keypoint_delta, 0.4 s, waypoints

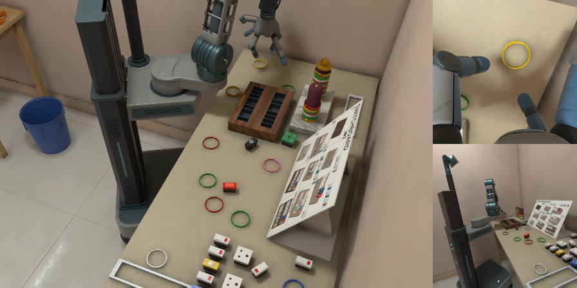R 196 1043 1473, 0 100 0, 82 0 57, 65, tips 0 -42 158, 124 0 138, 0 42 158, -124 0 138. Base. Camera 1134, 0 74 67, 100 0 0

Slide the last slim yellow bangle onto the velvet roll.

R488534525505501505497500500i499500500m500499500r500500500 B500500500
